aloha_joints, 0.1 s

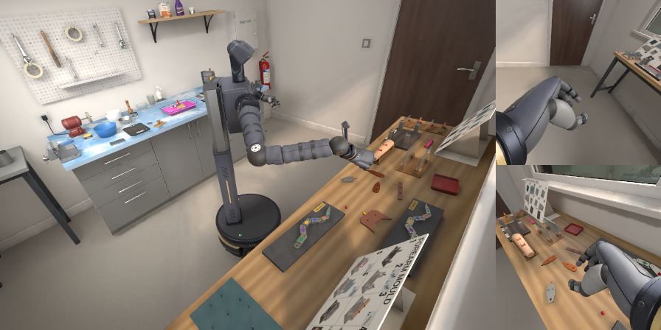R joints -17 76 29 84 101 -54 20, 510 -562 203, 27 56 -79, 90 -43 0, 19, tips 15 23 124, 15 71 126, 6 43 74, -10 40 66, -21 39 60. L joints 99 124 -125 115 138 -19 -8, 356 459 102, 40 -69 -61, -86 -50 0, 15, tips 15 -26 124, 15 -68 126, 7 -43 74, -10 -40 66, -21 -39 60. Torso joints 731. Base. Camera -28 -1378 824, 4 83 -56, 99 -11 -9
[1.720, 2.158, -2.177, 2.004, 2.407, -0.340, -0.148, 0.16, 0.015, -0.026, 0.124, 0.015, -0.068, 0.126, 0.007, -0.043, 0.074, -0.010, -0.040, 0.066, -0.021, -0.039, 0.060, -0.296, 1.329, 0.504, 1.463, 1.756, -0.951, 0.345, 0.20, 0.015, 0.023, 0.124, 0.015, 0.071, 0.126, 0.006, 0.043, 0.074, -0.010, 0.040, 0.066, -0.021, 0.039, 0.060, 0.731, 0.000, 0.000, 0.000]

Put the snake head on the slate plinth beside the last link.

[1.723, 2.145, -2.182, 1.996, 2.408, -0.336, -0.145, 0.16, 0.015, -0.026, 0.124, 0.015, -0.068, 0.126, 0.007, -0.043, 0.073, -0.010, -0.040, 0.066, -0.022, -0.039, 0.059, -0.283, 1.346, 0.472, 1.454, 1.772, -0.935, 0.343, 0.20, 0.016, 0.022, 0.124, 0.015, 0.071, 0.126, 0.006, 0.043, 0.074, -0.010, 0.040, 0.066, -0.021, 0.039, 0.060, 0.731, 0.020, 0.000, 0.025]
